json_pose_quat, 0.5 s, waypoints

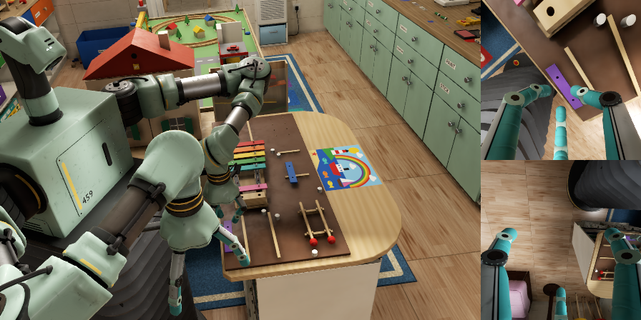R 428 -149 298, 0 0 -100, 0 100 0, 142, tips 0 -82 147, 71 41 147, -71 41 147. L 315 188 65, 0 2 -100, 93 37 0, 36, tips 0 26 147, 23 -13 147, -23 -13 147. Base. Camera 701 -541 863, -33 74 -59, 93 35 -7
{"right": {"position": [0.428, -0.149, 0.298], "rotation": [0.001, 0.000, -1.000, 0.000], "gripper": 0.142, "thumb": [0.000, -0.082, 0.147], "index": [0.071, 0.041, 0.147], "middle": [-0.071, 0.041, 0.147]}, "left": {"position": [0.315, 0.188, 0.065], "rotation": [0.006, -0.561, -0.828, -0.005], "gripper": 0.036, "thumb": [0.000, 0.026, 0.147], "index": [0.023, -0.013, 0.147], "middle": [-0.023, -0.013, 0.147]}, "base": [0.000, 0.000, 0.000]}

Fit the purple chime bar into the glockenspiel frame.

{"right": {"position": [0.427, -0.149, 0.298]}, "left": {"position": [0.318, 0.175, 0.024], "rotation": [0.002, -0.542, -0.841, 0.000], "index": [0.022, -0.012, 0.147], "middle": [-0.022, -0.013, 0.147]}}
